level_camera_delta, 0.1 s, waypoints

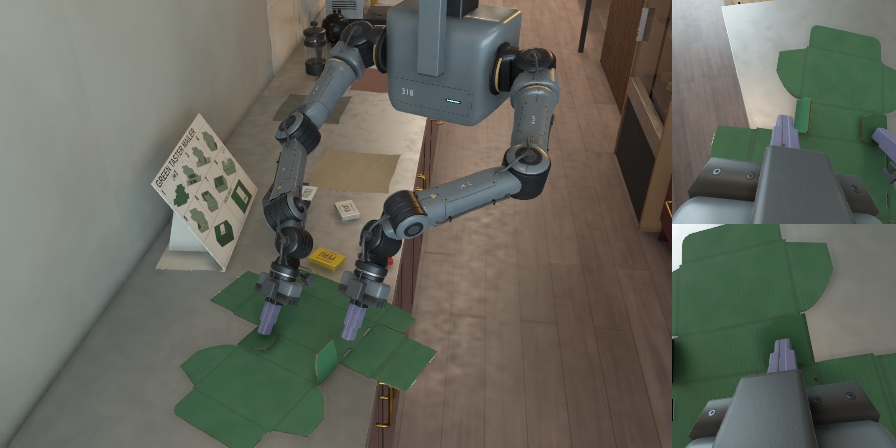R -205 1036 1148, -35 79 -51, -82 0 58, 0. L -11 955 1035, -35 79 -50, -81 1 58, 0. Base. Camera 1063, -2 55 84, 100 4 0

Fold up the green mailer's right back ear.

R501503501501499500501 L551511495499499501500 B500500500
